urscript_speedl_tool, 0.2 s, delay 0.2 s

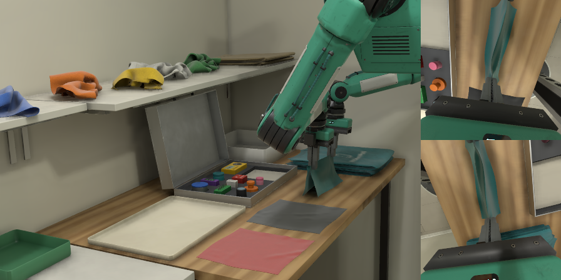R 386 484 1931, -8 100 -3, -85 -6 53, 2. L 301 486 1791, -3 99 10, 85 8 -52, 2. Base. Camera 585, -1 21 98, 100 4 0

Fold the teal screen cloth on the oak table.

speedl(in_tool([0.004, 0.041, -0.029, -0.05, 0.02, 0.00]), a=5) # right
rq_move(255) # right
speedl(in_tool([0.004, -0.039, -0.027, 0.09, -0.02, 0.00]), a=5) # left
rq_move(255) # left
set_base([0.000, 0.000, 0.00])
